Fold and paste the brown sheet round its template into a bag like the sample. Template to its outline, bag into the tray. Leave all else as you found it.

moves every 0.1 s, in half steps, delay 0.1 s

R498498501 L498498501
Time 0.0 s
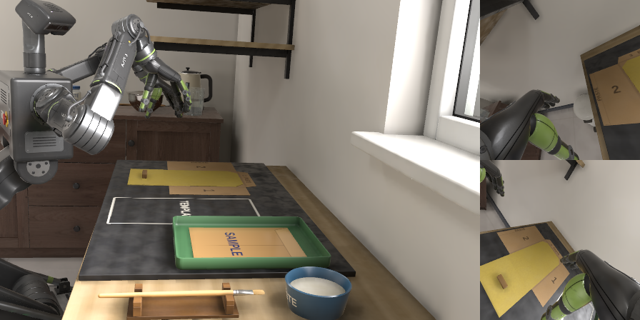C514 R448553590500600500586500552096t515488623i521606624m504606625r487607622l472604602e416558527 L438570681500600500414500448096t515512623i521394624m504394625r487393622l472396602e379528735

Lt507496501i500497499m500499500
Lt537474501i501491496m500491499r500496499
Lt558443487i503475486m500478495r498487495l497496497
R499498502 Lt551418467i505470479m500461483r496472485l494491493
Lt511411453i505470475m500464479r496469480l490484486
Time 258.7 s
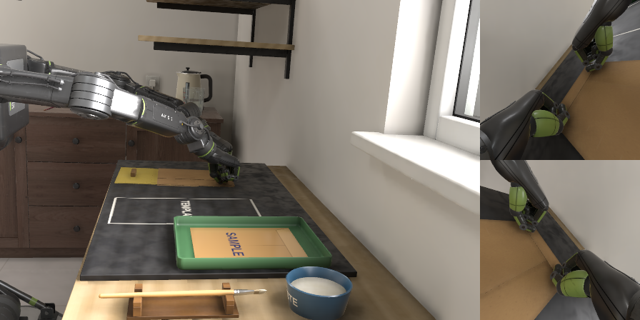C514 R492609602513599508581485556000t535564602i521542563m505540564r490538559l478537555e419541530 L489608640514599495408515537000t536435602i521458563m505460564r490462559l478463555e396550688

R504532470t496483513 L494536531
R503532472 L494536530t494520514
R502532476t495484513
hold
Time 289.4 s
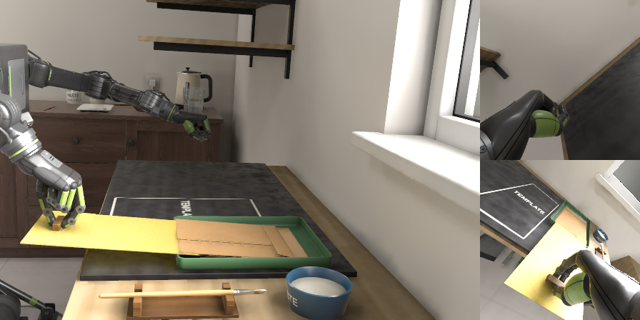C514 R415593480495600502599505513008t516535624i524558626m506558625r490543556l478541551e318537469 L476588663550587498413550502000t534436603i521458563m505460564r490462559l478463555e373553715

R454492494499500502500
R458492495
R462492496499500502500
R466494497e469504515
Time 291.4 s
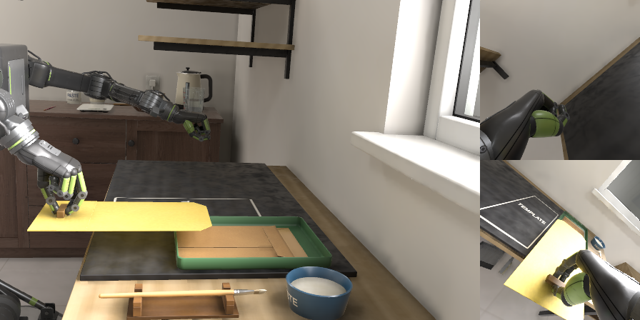C514 R419589488503600503599496515009t515535624i524558626m506559625r490543556l478541551e316539470 L476588662550587499413550502000t534436603i521458563m505460564r490462559l478463555e373553715

R593492549499500498500e603496484
R581498561
R570498574
R549500589
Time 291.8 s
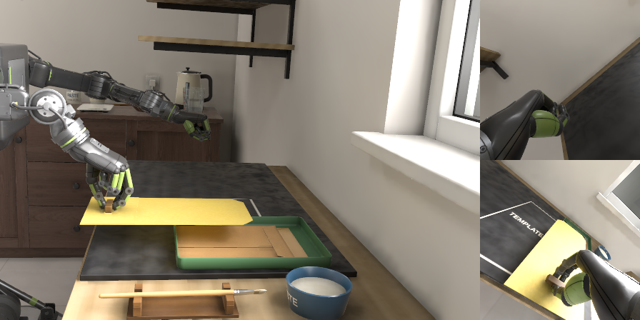C514 R436589497503600503599496515009t515535624i524558626m506559625r490543556l478541551e338538466 L476588662550587499413550502000t534436603i521458563m505460564r490462559l478463555e373553715

R528500598
R511502602
R502504604501502498500
R495508600
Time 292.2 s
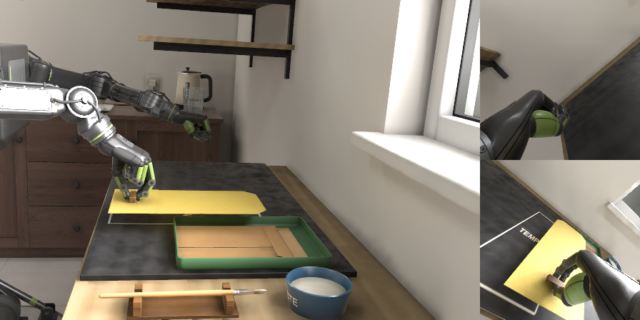C514 R444590520503600503599496515009t515535624i524558626m506559625r490543556l478541551e355537467 L476588663550587499413550502000t534436603i521458563m505460564r490462559l478463555e373553715

R490516593
R485526573
R482532551
R487524528
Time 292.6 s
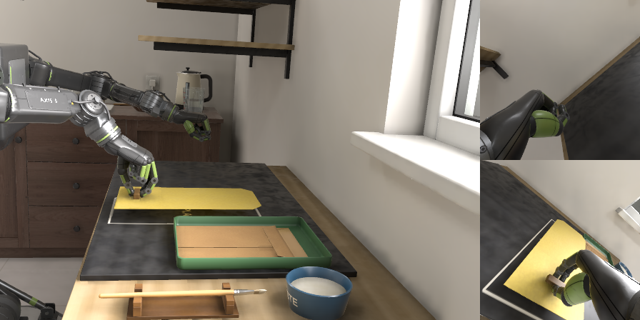C514 R442595538504600503599496514009t515535624i524558626m506559625r490543556l478541551e368538470 L476588663550587498413550502000t534436603i521458563m505460564r490462559l478463555e373553715

R492512508
R498504499
R498500499
hold
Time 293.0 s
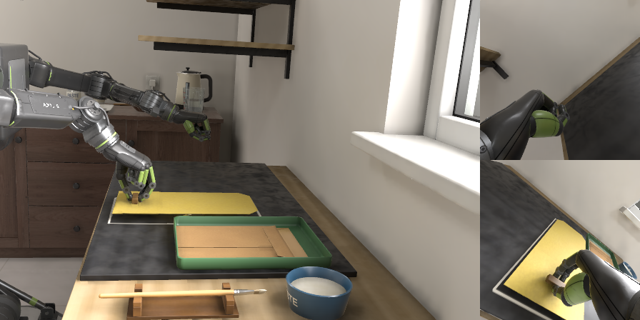C514 R440598540504600503599496514009t515535624i524558626m506559625r490543556l478541551e371539471 L476588663550587498413550502000t534436603i521458563m505460564r490462559l478463555e373553715

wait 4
R498498499
hold
hold
hold
R501508502
R501520502
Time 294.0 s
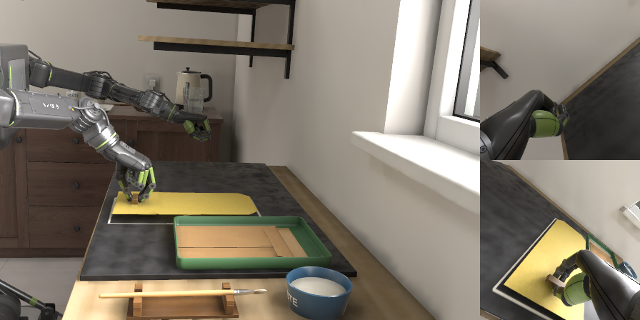C514 R440598540504600503599496514009t515535624i524558626m506559625r490543556l478541551e370539471 L476588663550587498413550502000t534436603i521458563m505460564r490462559l478463555e373553715

R501522502
R499516502
R498506501
hold
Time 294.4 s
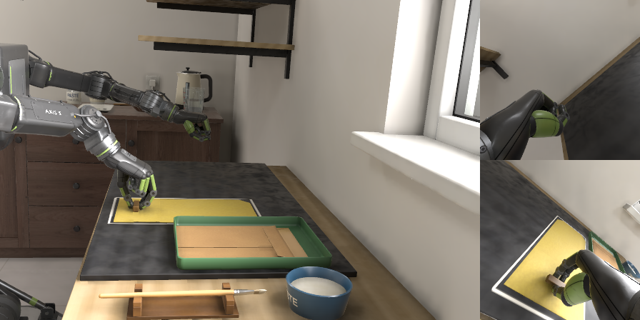C514 R441603540504600503599496514009t515535624i524558626m506559625r490543556l478541551e372540472 L476588663550587498413550502000t534436603i521458563m505460564r490462559l478463555e373553715

Rt502521492
hold
Rt501516495i498490497m500492497
Rt500506499i500497499m500497499
Rt500499500i500501500m500501500
Rt500497500i500503500m500503500
Rt500495500i500505500m500505500
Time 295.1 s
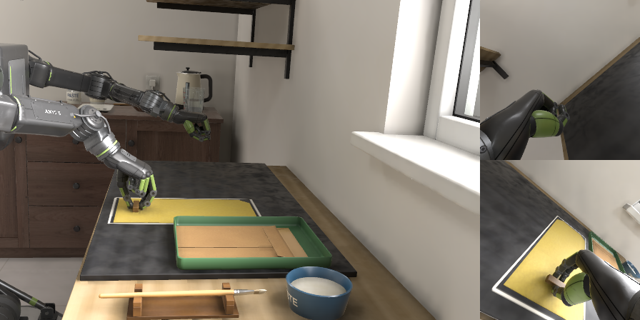C514 R441603540504600503599496514011t515533625i524560626m506560625r490543556l478541551e372540472 L476588663550587498413550502000t534436603i521458563m505460564r490462559l478463555e373553715

Rt500490499i500511499m500510499r500498504l500499504
Rt500490499i500508499m500507500l500499503
Rt500491499r500498507l501498506
Rt500498500r500500504l501500503
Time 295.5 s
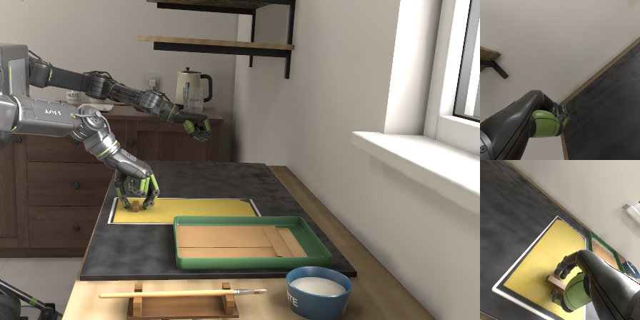C514 R441603540504600503599496514030t515524624i524569625m506569625r490541559l478540554e372540472 L476588663550587498413550502000t534436603i521458563m505460564r490462559l478463555e373553715

Rt500502501r500500502l500500503
R498496499i500499500r500500502l500500502
Rr500500502
R499494502
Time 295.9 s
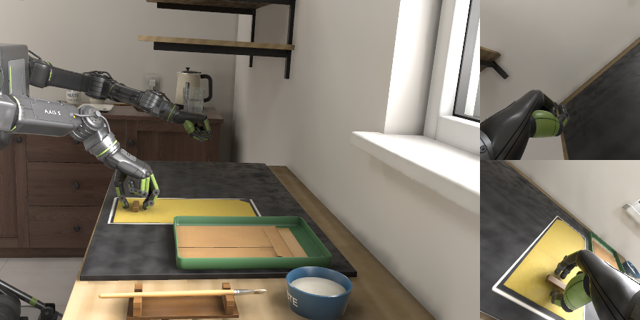C514 R441603540504600503599496514030t515524624i524569625m506569625r490541563l478540558e371540472 L476588663550587498413550502000t534436603i521458563m505460564r490462559l478463555e373553715

R499490502r500500502l501500501
R498484501l501500501
R498470499
R500454494502500501500t500494500i500506500m501506500r500499501
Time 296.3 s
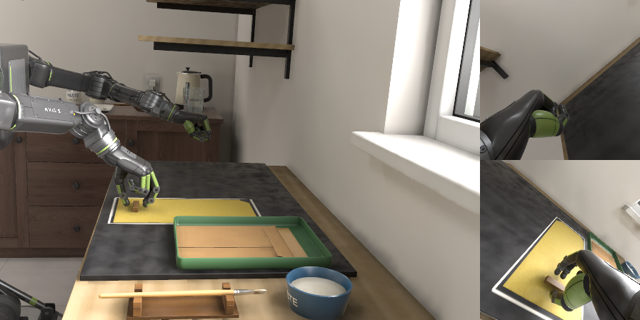C514 R441601540504600503599496514029t515525625i524568625m506569625r490541565l479540559e371540472 L476588663550587498413550502000t534436603i521458563m505460564r490462559l478463555e373553715

R502448468502506501500t500493500i500507500m501507500
R504450437499512502500
R506458415497516503500
R506466405497518503500
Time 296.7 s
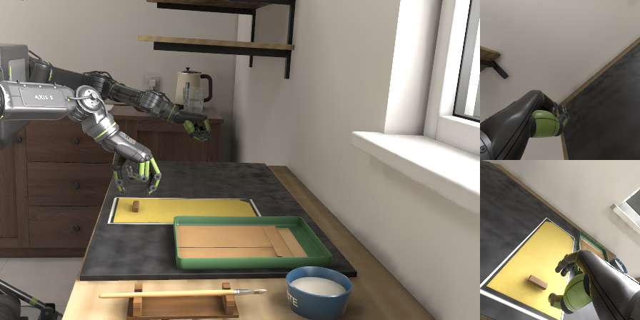C514 R442590531503600503600497509042t515518625i524575625m507575625r490540566l479540559e365537469 L476588663550587498413550502000t534436603i521458563m505460564r490462559l478463555e373553715

R507470401497518503500
R507468401497518503500
R507468401497520503500
R505470408498518501500
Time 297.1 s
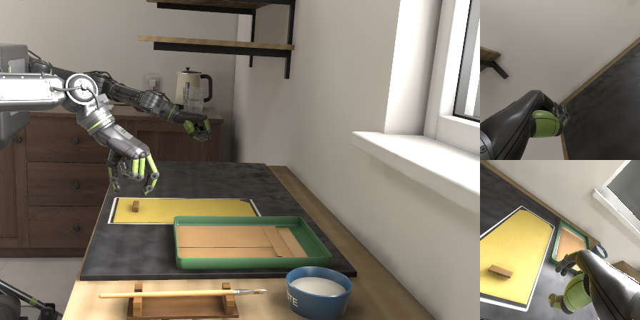C514 R444585512501600501600499497043t515518625i524575625m507576625r490540566l479540559e355536467 L476588663550587498413550502000t534436603i521458563m505460564r490462559l478463555e373553715

R503480443498512501500
R499492481
hold
hold
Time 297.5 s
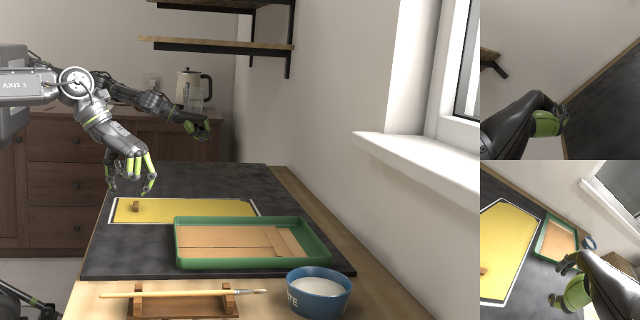C514 R445581499500600500599500488043t515518625i524575625m507576625r490540566l479540559e352536466 L476588662550587498413550502000t534436603i521458563m505460564r490462559l478463555e373553715

hold
hold
Lt500505505i499505512m500501505r500500501
Lt497522517i500500540m500499526r500505511l501502503
Lt490548524i501471560m499474553r499491545l501503525
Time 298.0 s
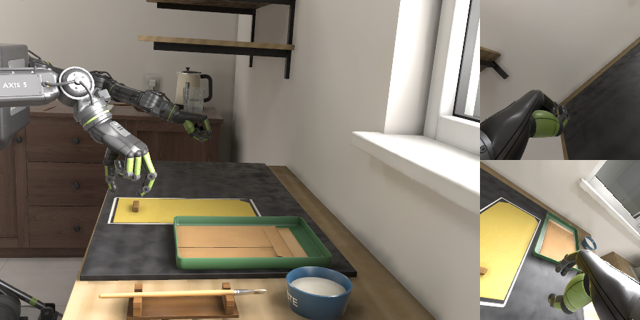C514 R445581499500600500599500488043t515518625i524575625m507576625r490540566l479540559e351536466 L476588662550587498413550502000t534436603i521460565m505460564r490462559l478463555e373553715

Lt486560517i504433549m499441555r496460561l498480550
Lt484549506i500439525m499443535r498431549l493441546
Lt488533497i500461500m500463510r499442521l493432522
Lt493517496m500480500l497456500
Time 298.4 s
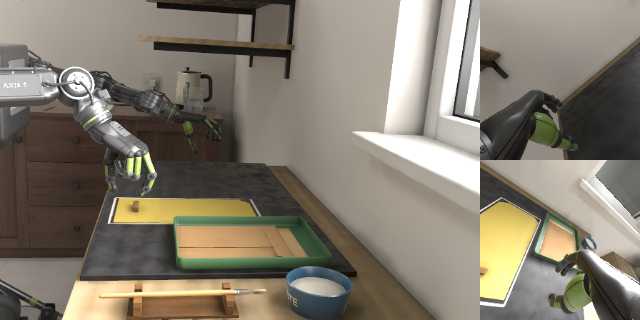C514 R445581499500600500599500488043t515518625i524575625m507576625r490540566l479540559e352536466 L476588663550587498413550502080t520500626i522403627m504408626r487416624l474429610e373553715

Lm500489499r500486497l499481493
Li500498499l500493497
hold
Ll500498499
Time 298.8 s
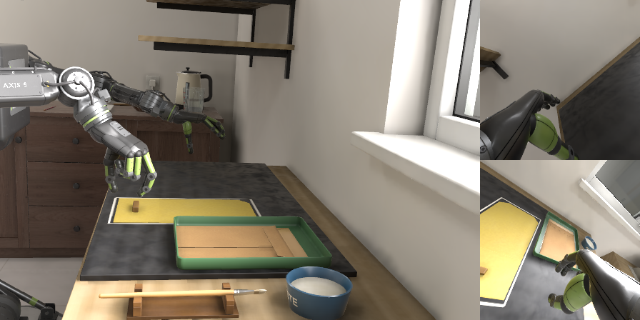C514 R445581499500600500599500488043t515518625i524575625m507576625r490540566l479540559e352536466 L476588662550587498413550502096t515512623i521396625m504394625r488395622l472398603e373553715

hold
hold
hold
hold
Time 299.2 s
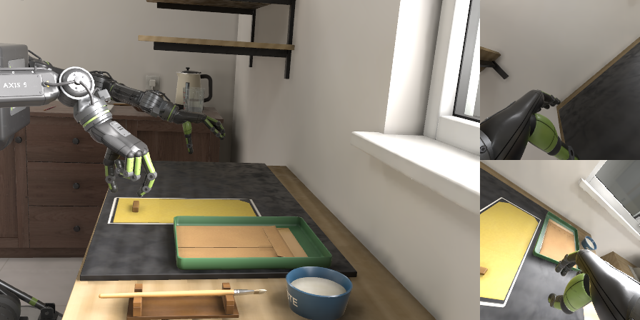C514 R445581499500600500599500488043t515518625i524575625m507576625r490540566l479540559e352536466 L476588663550587498413550502096t515512623i521398625m504394625r488393621l472398603e373553715

hold
hold
hold
hold
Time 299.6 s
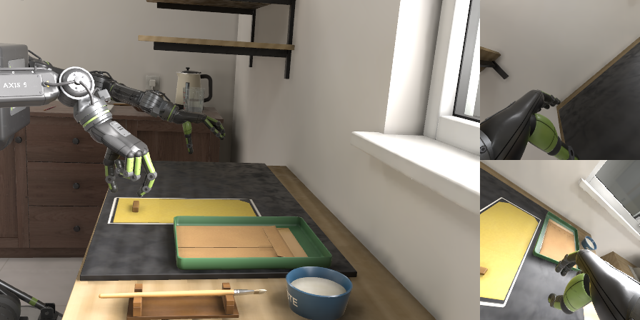C514 R445581499500600500599500488043t515518625i524575625m507576625r490540566l479540559e352536466 L476588663550587498413550502096t515512623i521398625m504394625r488393621l472398603e373553715

hold
hold
hold
hold
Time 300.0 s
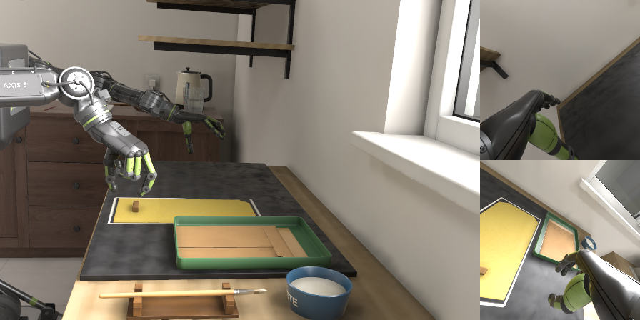C514 R445581499500600500599500488043t515518625i524575625m507576625r490540566l479540559e352536466 L476588663550587498413550502096t515512623i521398625m504394625r488393621l472398603e373553715

done
